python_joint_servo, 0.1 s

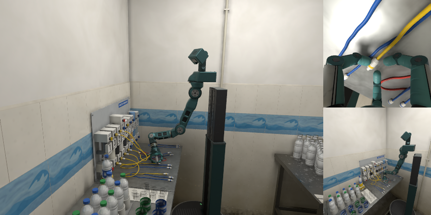R joints 10 13 65 38 -98 78, 390 7 4, -18 1 -98, 7 -100 -2, 30, tips 0 -24 137, 20 12 136, -20 12 136. Torso joints 827. Base. Camera 465 1672 849, -6 -98 -20, -100 6 1
arm.servo_j([0.181, 0.234, 1.129, 0.656, -1.707, 1.354])
arm.gripper.move(0.030)
arm.move_thumb(0.000, -0.024, 0.137)
arm.move_index(0.020, 0.012, 0.136)
arm.move_middle(-0.020, 0.012, 0.136)
torso.move(0.827)
base.move(0.000, 0.000, 0.000)

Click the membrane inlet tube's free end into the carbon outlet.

arm.servo_j([0.208, 0.245, 1.112, 0.635, -1.739, 1.302])
arm.move_thumb(0.000, -0.024, 0.136)
arm.move_index(0.020, 0.011, 0.136)
